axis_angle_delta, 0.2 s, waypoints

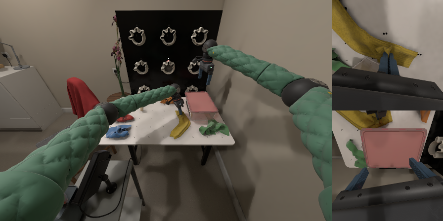R 988 -241 295, 0 -1 -100, 96 28 0, 110. L 936 -91 28, -13 -28 -95, 94 26 -21, 3. Base. Head 2 36. Camera 155 1 636, 80 3 -60, 4 -100 0

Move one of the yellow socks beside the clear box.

right position: 0.0 0.0 0.0; rotation: -0.98 0.22 -0.04 0.1
left position: 0.3 -0.6 -0.2; rotation: 0.48 0.23 0.85 0.3; gripper: 1.3
base: 0.0 0.0 0.0
head: -0.8 -0.9
